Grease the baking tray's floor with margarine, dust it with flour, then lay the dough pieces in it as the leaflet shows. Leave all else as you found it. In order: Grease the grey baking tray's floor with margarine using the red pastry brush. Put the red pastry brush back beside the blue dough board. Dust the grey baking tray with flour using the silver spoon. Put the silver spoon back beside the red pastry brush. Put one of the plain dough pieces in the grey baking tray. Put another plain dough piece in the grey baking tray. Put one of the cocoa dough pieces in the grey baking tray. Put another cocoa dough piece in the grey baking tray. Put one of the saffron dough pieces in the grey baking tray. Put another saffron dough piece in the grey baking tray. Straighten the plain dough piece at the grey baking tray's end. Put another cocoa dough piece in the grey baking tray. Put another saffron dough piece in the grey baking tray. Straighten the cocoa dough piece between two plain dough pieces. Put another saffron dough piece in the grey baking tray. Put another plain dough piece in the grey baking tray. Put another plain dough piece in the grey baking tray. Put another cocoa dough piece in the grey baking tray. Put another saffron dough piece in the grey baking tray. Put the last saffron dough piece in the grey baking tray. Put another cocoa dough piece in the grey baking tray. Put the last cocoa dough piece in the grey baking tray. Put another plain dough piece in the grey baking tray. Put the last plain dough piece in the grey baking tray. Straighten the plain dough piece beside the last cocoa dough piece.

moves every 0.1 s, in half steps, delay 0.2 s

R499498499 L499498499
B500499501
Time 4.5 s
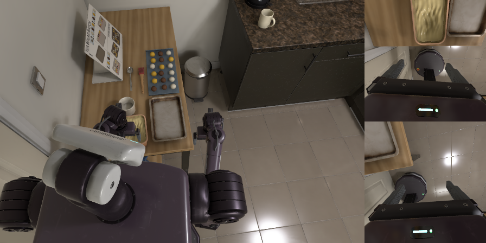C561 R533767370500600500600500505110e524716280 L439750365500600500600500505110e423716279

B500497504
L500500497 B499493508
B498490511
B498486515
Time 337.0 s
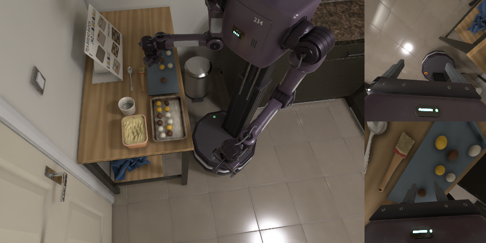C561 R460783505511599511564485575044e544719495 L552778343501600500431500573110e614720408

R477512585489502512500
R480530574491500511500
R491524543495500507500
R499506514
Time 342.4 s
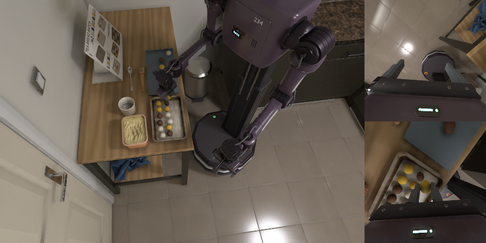C561 R483783445503599516570486570027e542718503 L552778343501600500431500573110e614720408

R534504397490498504500
R535504396489496502500
R535506396486496499500
R532516398486496496500
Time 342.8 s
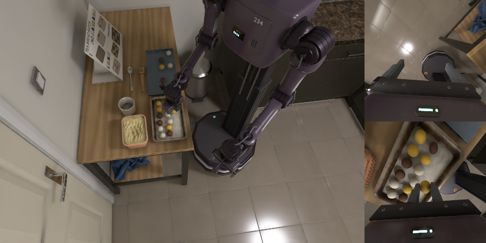C561 R490784421498599510569494572027e535719496 L552778343501600500431500573110e614720408

R529532407487496498500e491498436
R521530433490498498500
R510514472
R503502497497500500500
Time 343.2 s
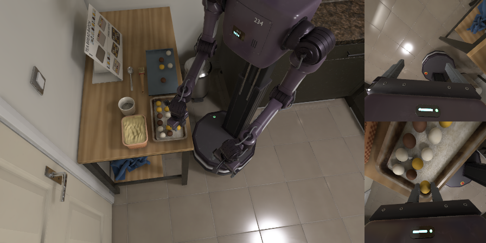C561 R497790400499600502567499574027e532719483 L552778343501600500431500573110e614720408

hold
hold
hold
hold
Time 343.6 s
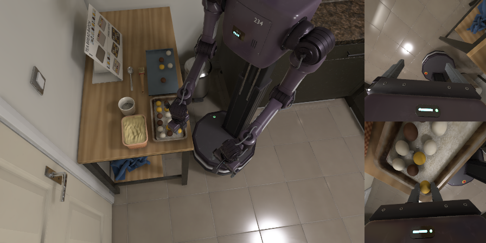C561 R498791398500600500567500574027e532719480 L552778343500600500431500573110e614720408

hold
R499498501
hold
hold
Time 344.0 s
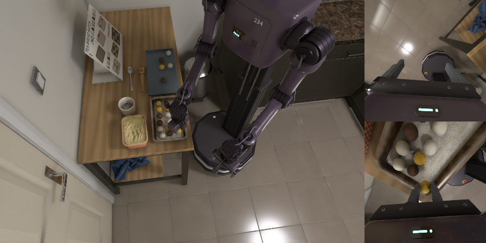C561 R498791398500600500567500574027e532719480 L552778343501600500431500573110e614720408

hold
hold
hold
hold
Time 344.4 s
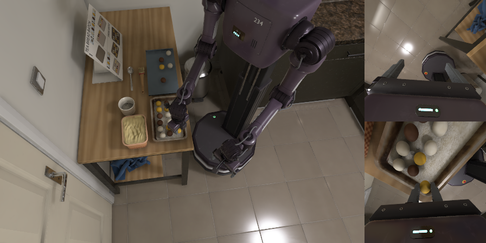C561 R497791398500600500567500574027e532719480 L552778343501600500431500573110e614720408

hold
hold
hold
R500510503500510500500
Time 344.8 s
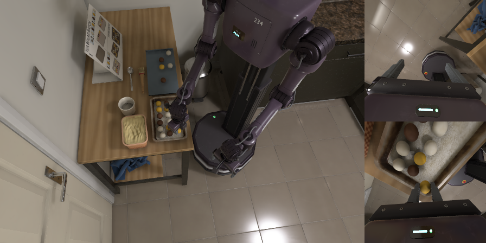C561 R497791398500600500567500574027e532719480 L552778343501600500431500573110e614720408

R500524503500518500500
R501534501500512500500
R501536501
R503530503
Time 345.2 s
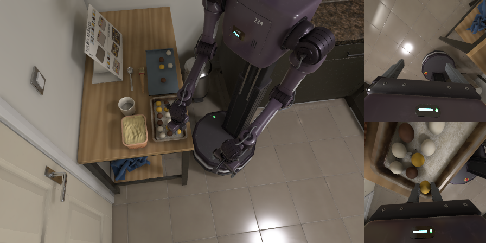C561 R497794398500600500573500568027e532719479 L552778343501600500431500573110e614720408

R501520501499500501509
R501510501
R500502503
hold
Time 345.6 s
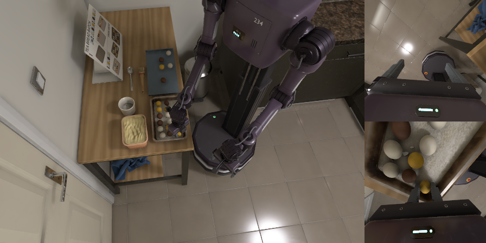C561 R497801398500600500573500568027e532719478 L552778343501600500431500573110e614720408

hold
hold
hold
hold
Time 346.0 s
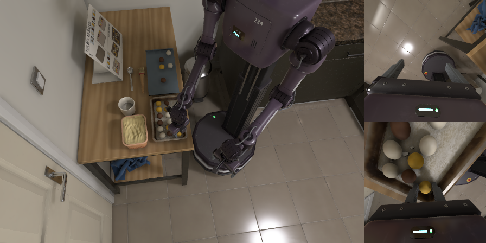C561 R497801398500600500573500568036e532719478 L552778343501600500431500573110e614720408

R501462501
R500428508
R492434539500498508500
R485458576502496517508
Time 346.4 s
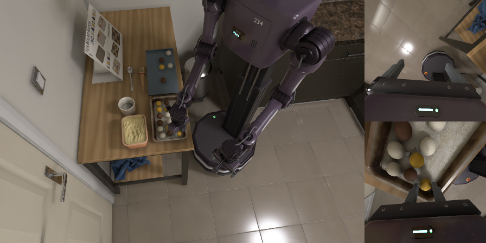C561 R497795398499600500573501568036e532719479 L552778343501600500431500573110e614720408

R481484598502496520500
R479500605499494523500
R477506606499494523500
R476506605499494520500e473466605
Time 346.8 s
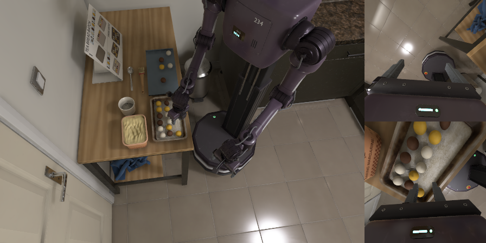C561 R494788414487599500571510570036e531719496 L552778343500600500431500573110e614720408

R476504602498494515500e485460600
R478502601495494512500e501456594
R478498601492494510500e518452589
R478496601493494507500e531450580
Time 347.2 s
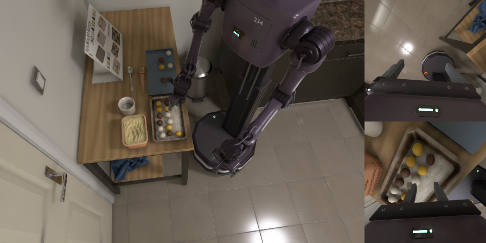C561 R488789437473596497565521573044e527712520 L552778343501600500431500573110e614720408

R476496599493494504500e540450569
R476494599493494501500e544450558
R475492601495496497500e540454547
R475490601499498493500e532460536
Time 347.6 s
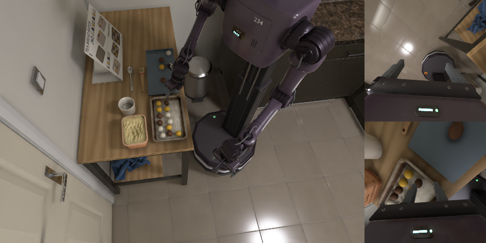C561 R483788459469595489561528574044e533701538 L552777344501600500431500573110e614720408

R476490599502498490500e520468525
R476488599504500486500e510476520
R478486601507502483500e495482515
R476486602508502482500e478482514
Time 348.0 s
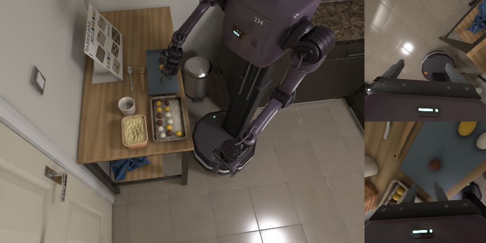C561 R477786481475596488561525575044e541691547 L552778344501600500431500573110e614720408

R475486601510500481500
R478490601511502479500
R479508594511502479500
R480524580511502482500
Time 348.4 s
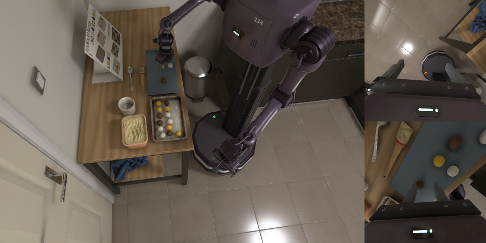C561 R471783504489599494564512576044e537687551 L552777344501600500431500573110e614720408

R489518548508500490500
R499506514503500497500
R504498502501500499500
hold
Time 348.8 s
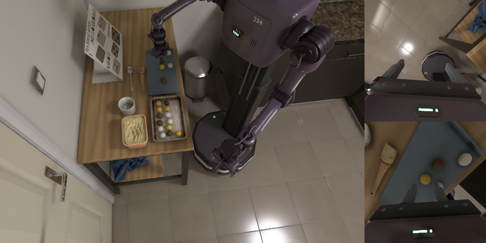C561 R468787518500600499565501576044e529686551 L551777344501600500431501573110e614720408

hold
hold
hold
R503500497
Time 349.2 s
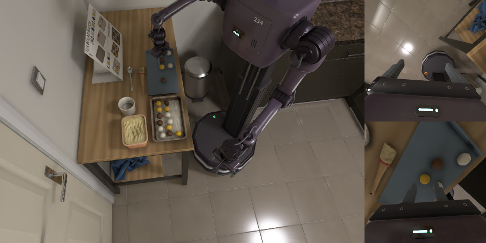C561 R468786518500600500565500576044e528686551 L552778344501600500431500573110e614720408

hold
hold
R504498499
hold
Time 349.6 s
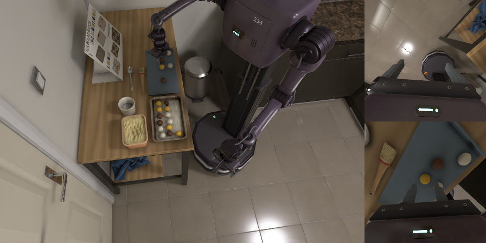C561 R468787518500600500565500576044e528686551 L552778344501600500431500573110e614720408

hold
R500538500
R500572500
R501562499
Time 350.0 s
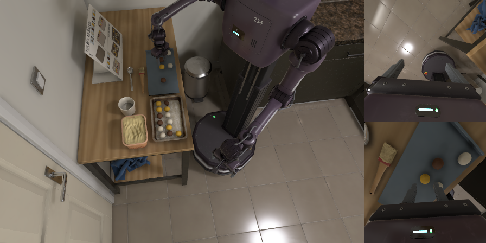C561 R468788518500600500565500576044e529686551 L552777344501600500431500573110e614720408

R503534500
R504512502
hold
hold
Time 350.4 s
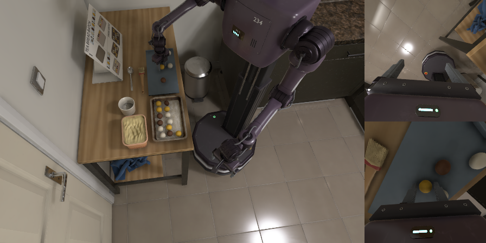C561 R468800518500600500565500576044e527691547 L552778344501600500431500573110e614720408

R503498500500500500497
hold
hold
hold
R501498499501500501497
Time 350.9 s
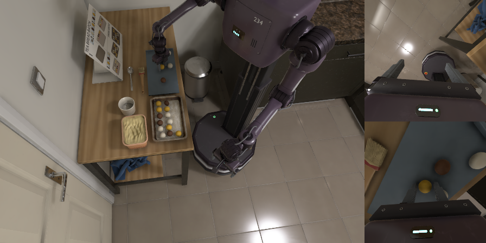C561 R468800518500600500565500576044e527691546 L552778344501600500431500573110e614720408

hold
R503498500500500500497
hold
R501498501500500500497
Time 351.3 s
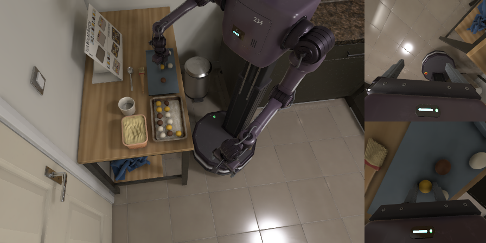C561 R468800518500600500565500576038e527691546 L552778344501600500431500573110e614720408

R503498500
R503498500499500501497
hold
hold
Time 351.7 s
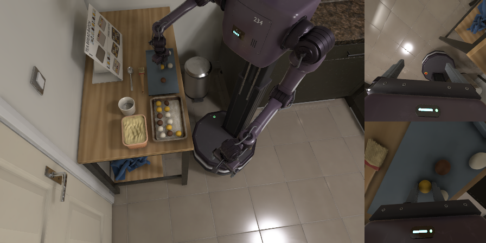C561 R468799518500600500565500576033e527691546 L552778344501600500431500573110e614720408

R501498499500500500497
hold
hold
R503498500500500500497
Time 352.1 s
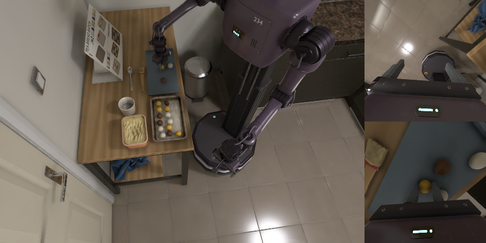C561 R468799518500600500565500576030e527691547 L552777344501600500431500573110e614720408

hold
hold
R503498500500500500497
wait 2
R503462500e501482516
R505430493500500503500e509470525
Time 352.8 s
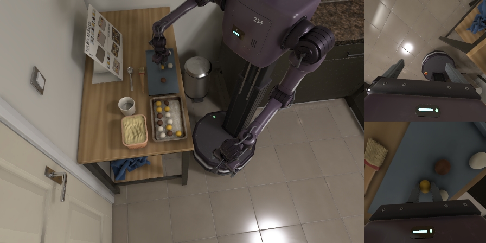C561 R468799518500600500565500576027e527691547 L552778344501600500431500573110e614720408

R512436462497500508500
R521456427492498515500
R526478407490498519500
R528496400490498522500
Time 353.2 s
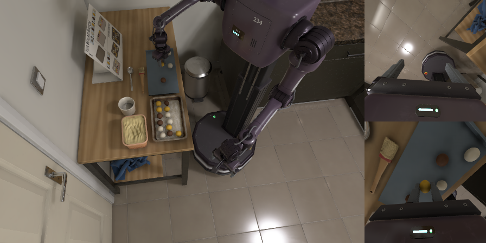C561 R469788512496600498565504576027e530687550 L552777344501600500431500573110e614720408

R527504395492498521500e533514489
R528504397492500518500e518516487
R528504400495500515500e508522482
R529504401498502513500e497528479
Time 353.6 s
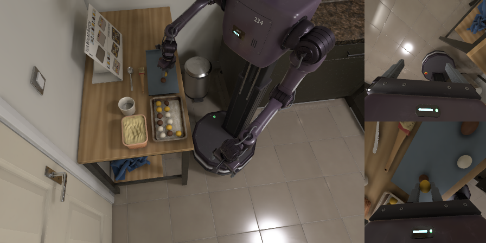C561 R475787490481598491562519576027e539690548 L552777344501600500431500573110e614720408

R531502400500502508500e483534472
R531502400503502506500e472540463
R529502401505504503500e464544451
R531502403507504499500e464548441
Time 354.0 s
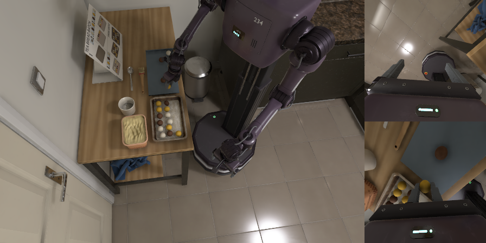C561 R481788467473596491561524575027e538696543 L552777344501600500431500573110e614720408

R529500401506504495500e471552429
R529498401505504490500e485552420
R528494400503502489500e499550409
R528492400502500485500e513546400
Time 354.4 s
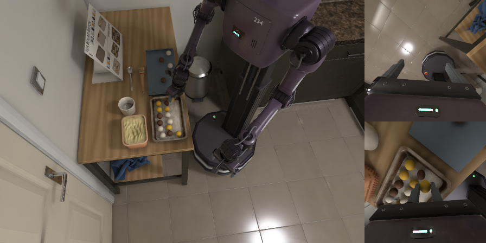C561 R487789445475597497565519574027e531707530 L552778343501600500431500573110e614720408

R528490400504500480500e523540391
R524492401503500479500e525532384
R524508406501500477500e517522388
R520520418501500480500
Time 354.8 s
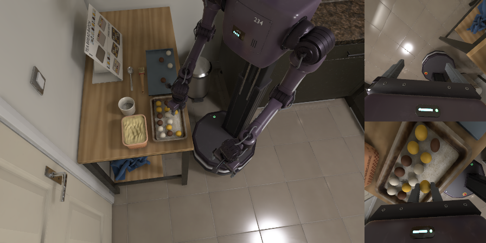C561 R493787422488599500567508574027e532717509 L552777343501600500431500573110e614720408

R514514453499500487500
R505504488
R501500504
hold
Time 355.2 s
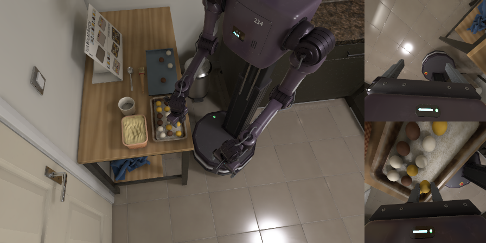C561 R496791408500600501567499574027e535720489 L552778343501600500431500573110e614720408

hold
hold
R497500500
hold
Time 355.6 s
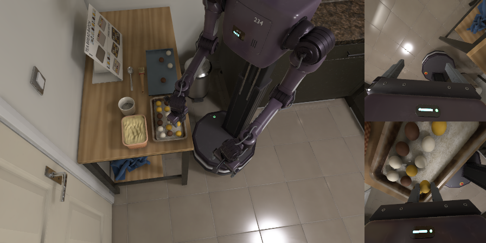C561 R496791408500600500567500574027e535720489 L552778344500600500431500573110e614720408

R500498503
hold
hold
hold
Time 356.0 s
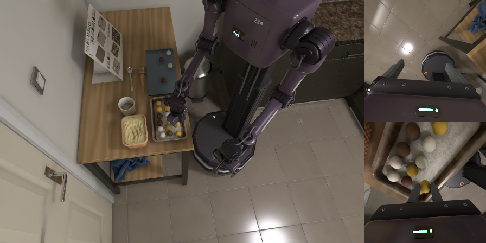C561 R496791408500600500567500574027e535720489 L552778343501600500431500573110e614720408

hold
hold
hold
hold
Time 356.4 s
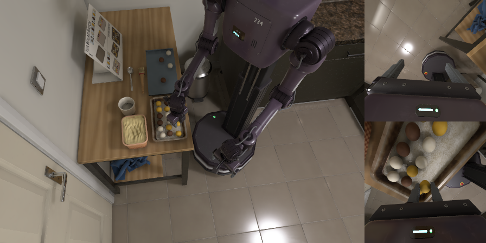C561 R496791408500600500567500574027e535720489 L552778343501600500431500573110e614720408

hold
hold
R500530503
R500556503
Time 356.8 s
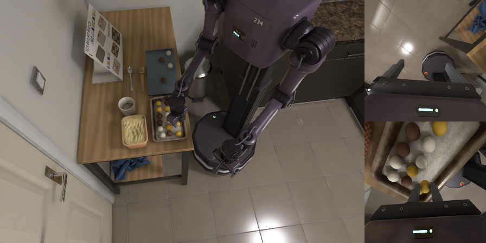C561 R496791408500600500567500574027e535720489 L552778343501600500431500573110e614720408

R500548503
R501526501500500500509
hold
hold
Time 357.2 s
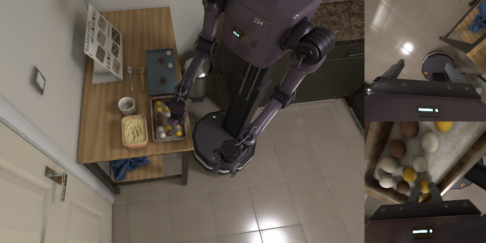C561 R496800408500600500567500574027e533720487 L552778343501600500431500573110e614720408

R501498501
hold
hold
R501500501
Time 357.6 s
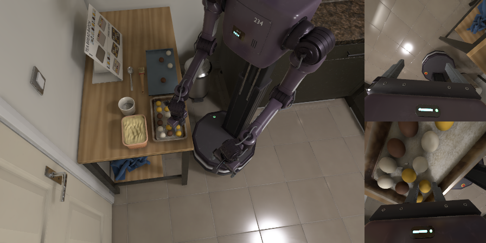C561 R496801408500600500567500574036e533720487 L552778343500600500431500573110e614720408

hold
R501492501
R501462501
R500434508500498503500
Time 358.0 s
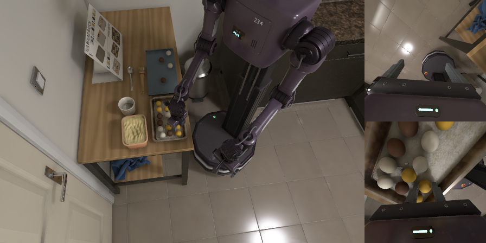C561 R496801408500600500567500574036e533720487 L552778343501600500431500573110e614720408

R490438536500492508500
R478458568498484515508
R472484589498476518500
R469502597499472520500
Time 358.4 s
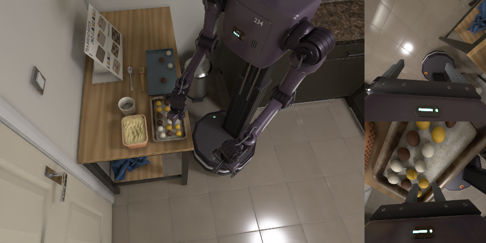C561 R494789413495600499564503577036e535720492 L552778343500600500431500573110e614720408

R469506600499470517500e485470600
R473502599498468513500e493464595
R475500598497468508500e505460587
R476498596497468505500
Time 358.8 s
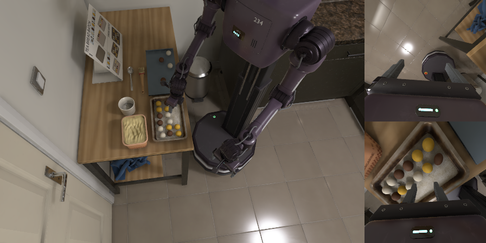C561 R487788434482598495545512589044e533715515 L552778344501600500431500573110e614720408

R478494598498468504500
R478492598501468501500
R475488598504470496500e505468541
R474486596506474492500e493476528
